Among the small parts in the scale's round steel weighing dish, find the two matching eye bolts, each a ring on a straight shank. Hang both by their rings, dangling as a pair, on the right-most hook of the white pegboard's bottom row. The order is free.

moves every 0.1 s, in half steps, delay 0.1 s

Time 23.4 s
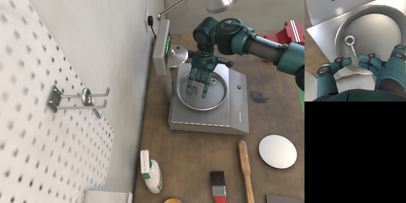C558 R528711407500600500462500407016t500482629i535599632m512516631r488515630l465598633

R498518500500460500500
R498524500500472500500
R500530500500484500500
R500530500500492500500
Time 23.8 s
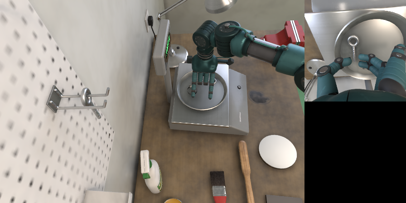C558 R528716407500600500482500402016t500482629i535599632m512516631r488515630l465598633

R500524500
R500518500
R500514500
R500508500
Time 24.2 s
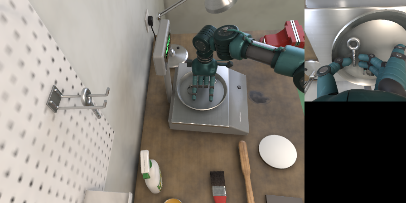C558 R527720407500600500484500401016t500482629i535599632m512516631r488515630l465598633

hold
Rl500505495
Rl500506495
Rl500506494
